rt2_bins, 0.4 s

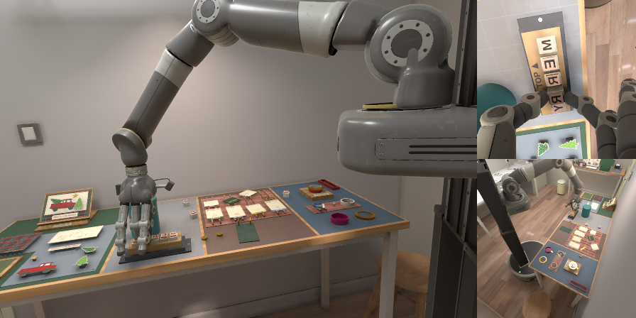R 707 6 73, -1 4 -100, -36 93 4, 24, tips 0 -25 176, 30 106 171, 0 22 178, -30 95 176. Base. Camera 159 572 433, 37 -91 -21, -93 -36 -7

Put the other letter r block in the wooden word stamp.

0 128 128 121 128 128 128 240 128 128 128 128 128 128 128 128 128 128 128 128 128 128 128
